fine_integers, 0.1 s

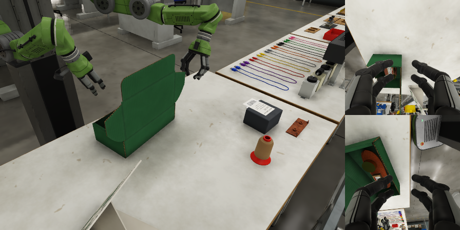R 438 -74 191, 3 40 -92, -98 20 6, 40, tips 18 -28 147, 18 28 147, -18 28 147, -18 -28 147. L 670 264 181, -1 -45 -89, 100 -2 0, 39, tips 18 27 147, 18 -28 147, -18 -28 147, -18 28 146. Base. Camera 1147 -562 663, -46 66 -60, 81 59 3
43776,-7410,19063,-17699,22043,4302,3984,1829,-2794,14665,1842,2790,14661,-1842,2792,14667,-1842,-2795,14657,67017,26382,18089,19771,19491,-4778,3942,1817,2745,14666,1842,-2797,14653,-1842,-2780,14666,-1842,2783,14650,0,0,0

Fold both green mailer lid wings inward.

44022,-6721,19700,-19057,20290,4553,4016,1830,-2827,14658,1842,2785,14658,-1842,2757,14630,-1842,-2782,14664,67075,26343,18104,19698,19519,-4754,3983,1818,2806,14693,1842,-2835,14682,-1842,-2832,14684,-1842,2822,14678,8,10,0
